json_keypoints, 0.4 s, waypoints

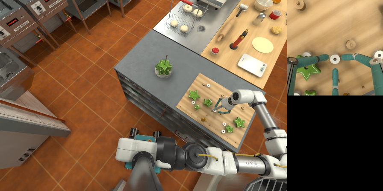R 376 -518 39, 0 0 -100, -100 2 0, 36, tips 0 -24 200, 21 12 199, -21 13 199. Base. Camera 41 -5 1023, 36 6 -93, 14 -99 -1
{"arm": {"points": [376.8, -517.7, 158.8, 404.2, -518.6, 38.7, 348.7, -517.5, 38.9], "thumb": [0.0, -24.1, 199.5], "index": [20.7, 12.3, 199.4], "middle": [-20.7, 12.5, 199.4]}, "base": [0.0, 0.0, 0.000]}

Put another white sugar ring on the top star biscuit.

{"arm": {"points": [377.5, -517.7, 140.2, 404.7, -518.7, 20.1, 348.9, -517.5, 20.4], "thumb": [0.0, -23.8, 199.5], "index": [20.6, 12.0, 199.5], "middle": [-21.5, 12.4, 199.3]}}
